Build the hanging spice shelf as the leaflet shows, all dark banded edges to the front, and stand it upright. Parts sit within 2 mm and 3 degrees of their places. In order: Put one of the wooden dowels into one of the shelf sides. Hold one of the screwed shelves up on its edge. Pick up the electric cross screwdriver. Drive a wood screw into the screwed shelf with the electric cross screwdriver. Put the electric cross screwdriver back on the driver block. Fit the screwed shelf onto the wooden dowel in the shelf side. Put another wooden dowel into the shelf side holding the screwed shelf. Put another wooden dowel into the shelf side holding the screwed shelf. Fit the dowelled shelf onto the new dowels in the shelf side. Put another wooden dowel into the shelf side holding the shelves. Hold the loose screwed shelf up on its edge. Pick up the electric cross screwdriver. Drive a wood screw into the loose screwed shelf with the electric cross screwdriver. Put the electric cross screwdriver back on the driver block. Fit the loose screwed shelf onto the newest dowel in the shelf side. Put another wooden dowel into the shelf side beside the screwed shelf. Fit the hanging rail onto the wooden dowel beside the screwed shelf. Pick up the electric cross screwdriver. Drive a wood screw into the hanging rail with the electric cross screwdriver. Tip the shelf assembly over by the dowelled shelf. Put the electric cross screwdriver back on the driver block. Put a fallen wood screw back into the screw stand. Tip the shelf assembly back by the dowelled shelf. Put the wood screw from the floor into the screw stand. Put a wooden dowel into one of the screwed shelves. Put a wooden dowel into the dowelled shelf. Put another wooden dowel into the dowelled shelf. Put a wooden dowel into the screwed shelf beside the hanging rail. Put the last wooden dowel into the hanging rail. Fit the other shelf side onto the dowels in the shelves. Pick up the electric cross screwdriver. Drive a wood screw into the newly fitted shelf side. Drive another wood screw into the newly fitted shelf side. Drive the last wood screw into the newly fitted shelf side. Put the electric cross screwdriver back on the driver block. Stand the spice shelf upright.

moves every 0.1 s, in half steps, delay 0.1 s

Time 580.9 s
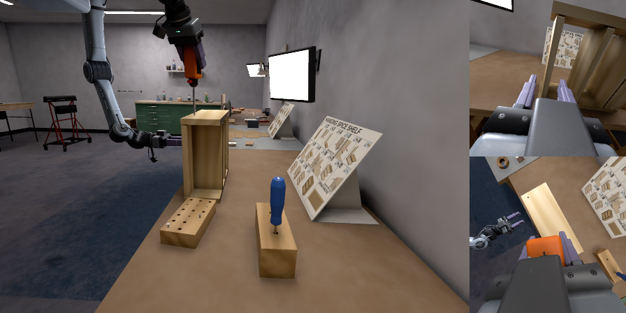C517 R468486448520583552593500464046e437435340 L444560501600500495495500400045e347487517

R500520500
R500524500
R498526499
hold
hold
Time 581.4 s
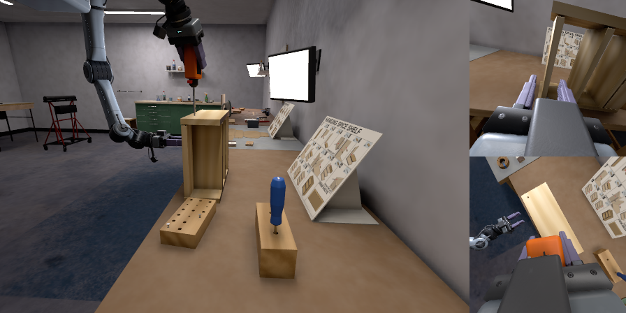C517 R468487448520583552593500464046e437435340 L444560501600500495495500400045e347487517

hold
R499526502
hold
hold
hold
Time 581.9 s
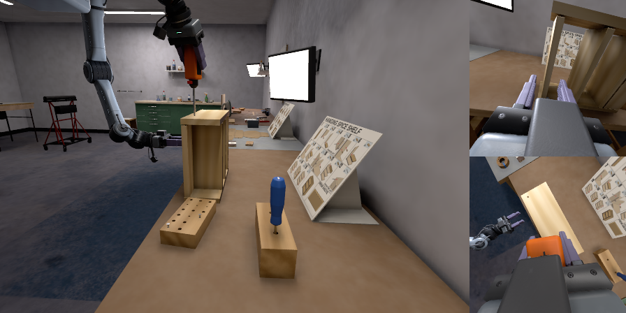C517 R468487448520583552593500464046e437435341 L444560501600500495495500400045e347487517

R498524499
hold
hold
R499524502
hold
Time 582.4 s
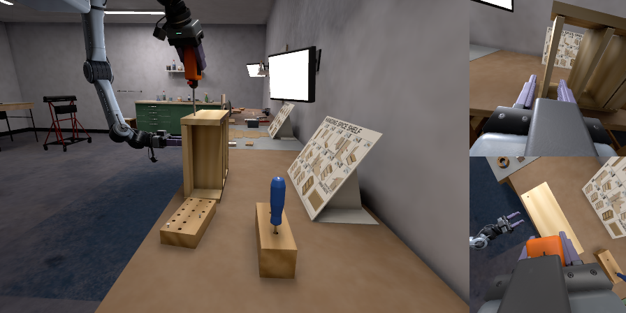C517 R468487448520583552593500464046e437435340 L444560501600500495495500400045e347487517

hold
R498524499
hold
hold
hold
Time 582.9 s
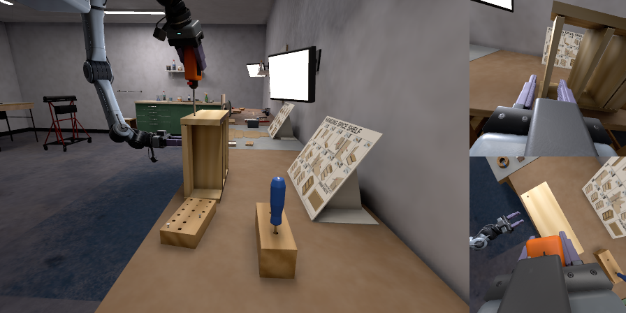C517 R468488448520583552593500464046e437435340 L444560501600500495495500400045e347487517

hold
R499524502
hold
hold
R498524499
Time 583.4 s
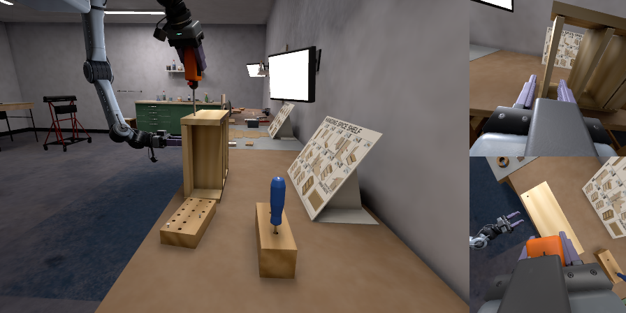C517 R468488448520583552593500464046e437436341 L444560501600500495495500400045e347487517

hold
hold
hold
hold
hold
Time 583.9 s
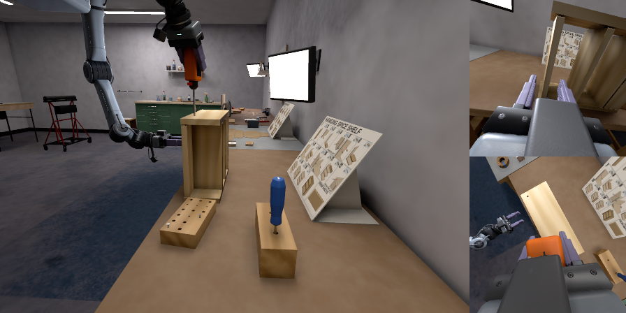C517 R468488448520583552593500464046e436436340 L444560501600500495495500400045e347487517

R499524502
hold
hold
hold
hold
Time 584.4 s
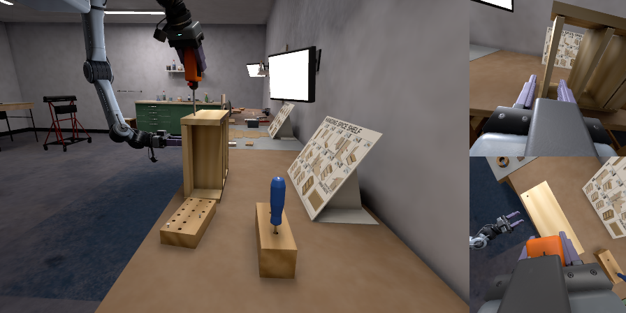C517 R468488448520583552593500464046e437436341 L444560501600500495495500400045e347487517

R498524499
hold
hold
hold
hold
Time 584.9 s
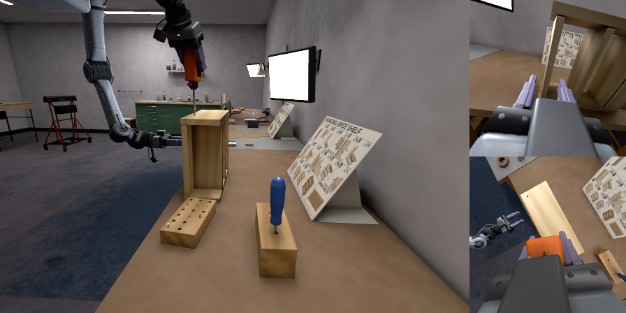C517 R468488448520583552594500465046e436436340 L444560501600500495495500400045e347487517

hold
hold
R499524502
hold
hold
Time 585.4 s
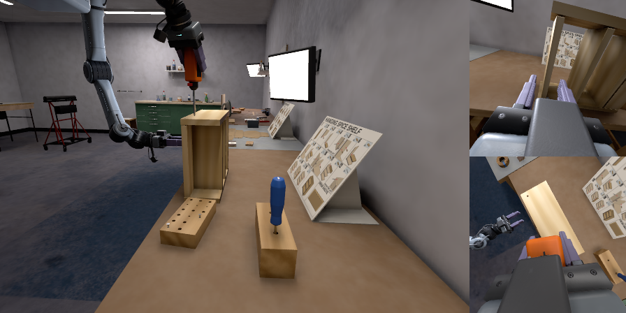C517 R468489448520583552594500465046e437436341 L444560501600500495495500400045e347487517

R498524499
hold
hold
hold
hold
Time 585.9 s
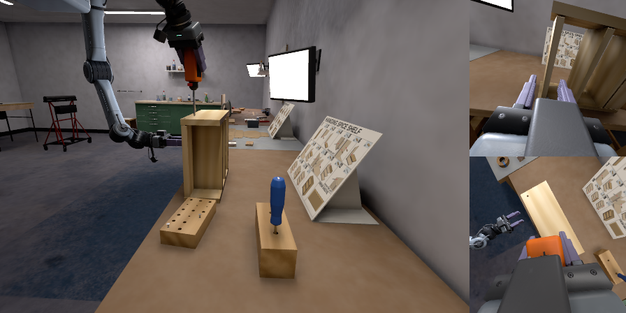C517 R468489448520583552594500465046e436436340 L444560501600500495495500400045e347487517

hold
R499526502
R499528502
hold
R498528499
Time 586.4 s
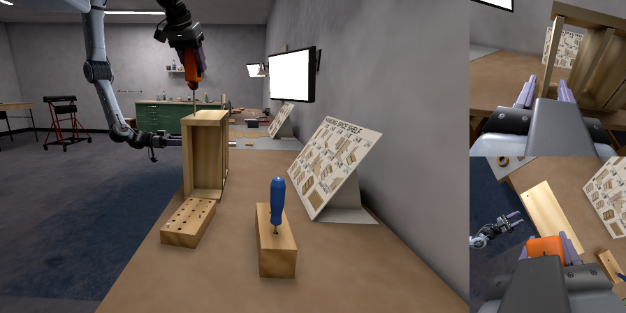C517 R468489448519583552594500465046e437436341 L445560501600500495495500400045e347487517

hold
hold
R497530501
hold
hold
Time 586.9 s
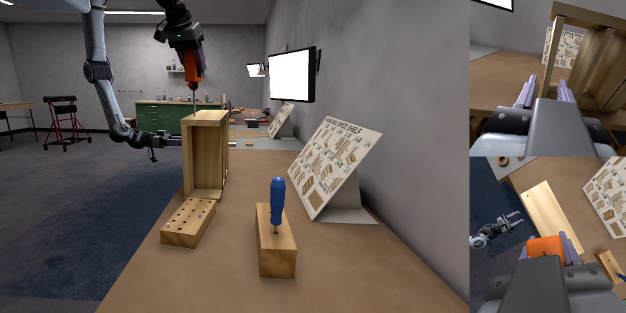C517 R468489448520583552594500465046e436436340 L445560501600500495495500400045e347487517

hold
hold
R500530500
hold
hold
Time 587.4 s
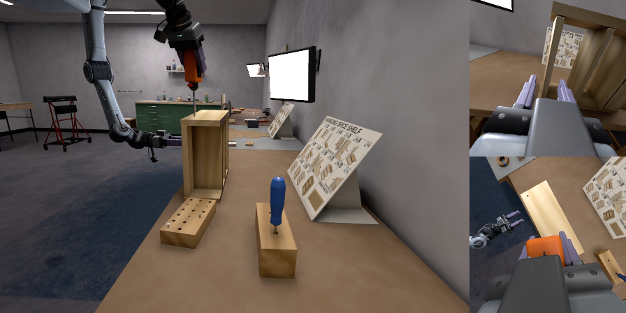C517 R468489448519583552594500465046e436436340 L445560501600500495495500400045e347487517

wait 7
R497532501
hold
hold
hold
hold
R498534499
hold
hold
R497534501
hold
hold
hold
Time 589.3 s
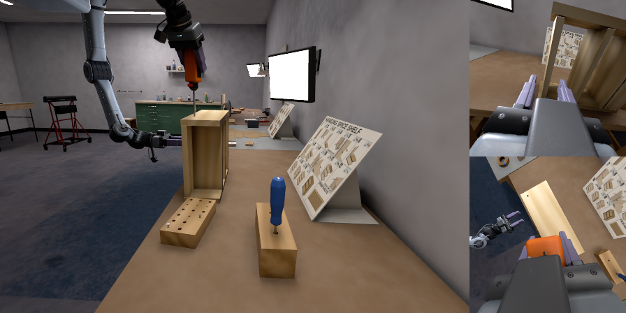C517 R468489448519583552594500465046e436436340 L445560501600500495495500400045e347487517

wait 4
R497528501
R497522501
R497514501
R500508500
R500502500
R500492500
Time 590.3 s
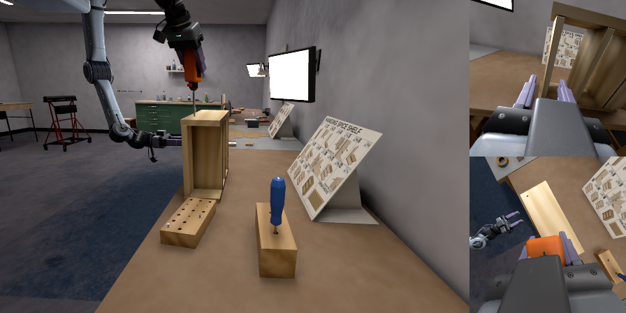C517 R468489448521583552593499464046e436436340 L444560501600501495495500400045e347487517

R500466500
R501444494
R498450462500504500500e494462466
R496466428500510500500
R498480406500512500500
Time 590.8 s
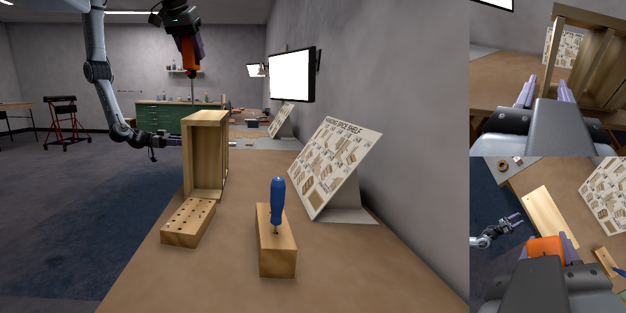C517 R467478440524583551591499459046e434429333 L444560501600501495495500400045e347487517

R496492401500512500500
R495496398500512500500
R496498396500512500500
R497500397500512500500
R497506399500512500500
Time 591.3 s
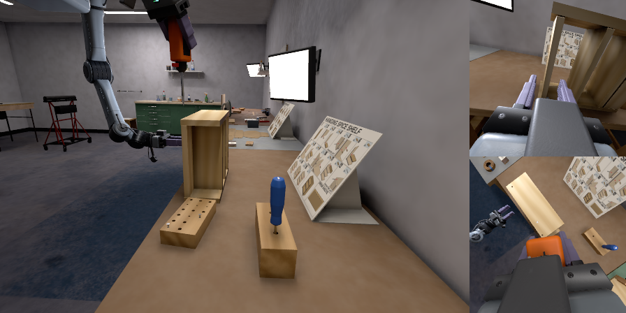C517 R466477411529583548586499449046e413422312 L444560501600501495495500400045e347487517

R498520402500514500500
R497538408500516500500
R495560420500516500500
R497576435500514500500
R501588452500514500500
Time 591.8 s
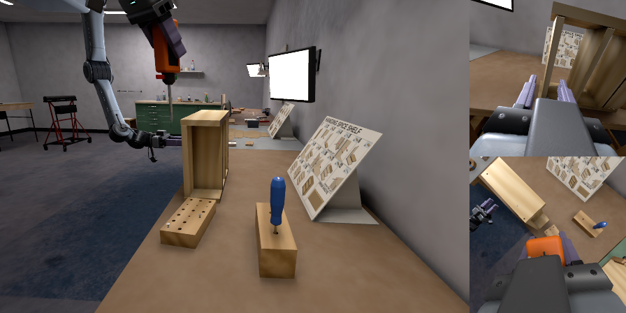C517 R465490388536582544578499438046e394415302 L444560501600501495495500400045e347487517

R499594464500514500500
R498598472500512500500
R498600475500512500500
R500598476500512500500
R499598478500512500500e512536512
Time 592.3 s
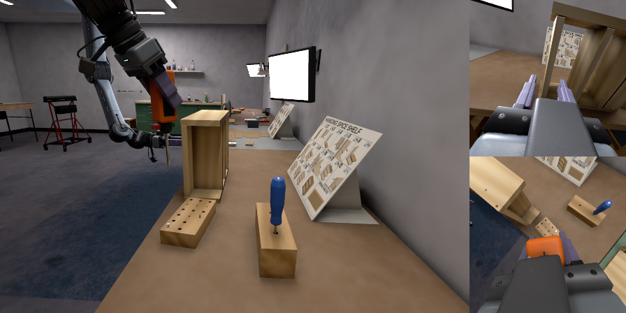C517 R465517380541582539570499429046e393423303 L444560501600501495495500400045e347487517

R499594479500510500500
R500588482500508500500
R499582488499506502500
R501570494500504500500
R499540497500504500500
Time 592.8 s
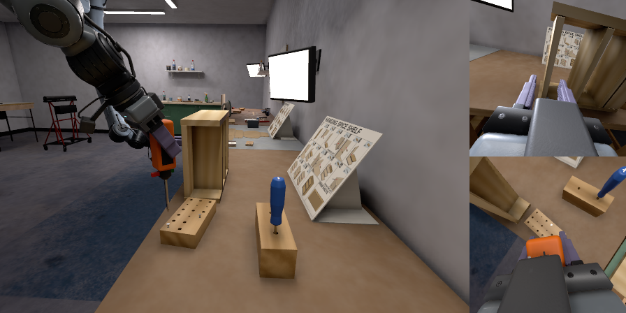C517 R465541376543582537565500424046e396434307 L444560501600501495495500400045e347487517

hold
hold
hold
hold
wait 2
R501506503
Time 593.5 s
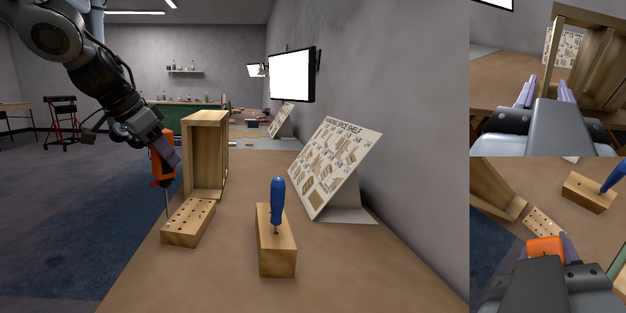C517 R464542375543583536564500423046e396435307 L444560501600501495495500400045e347487517

R500512504
R498512504
R498508499
R500508500
R500508500
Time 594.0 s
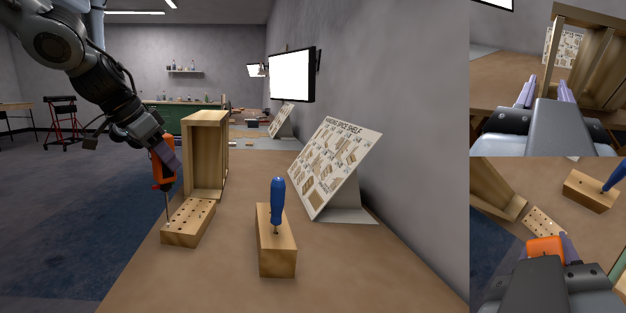C517 R464545376543583536564500423046e396437309 L444560501600501495495500400045e347487517

R498508499
R498512499
R498512499
hold
hold
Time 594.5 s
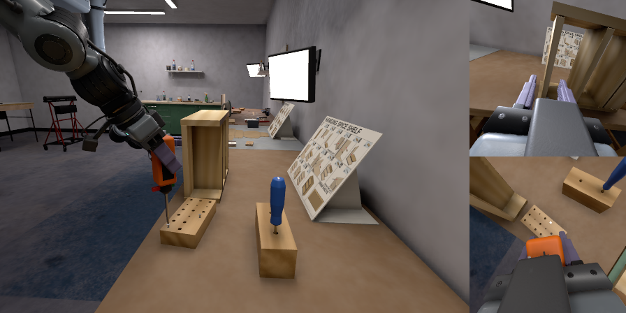C517 R465546376543583536564500423046e396438309 L444560501600500495495500400045e347487517

hold
hold
hold
hold
hold
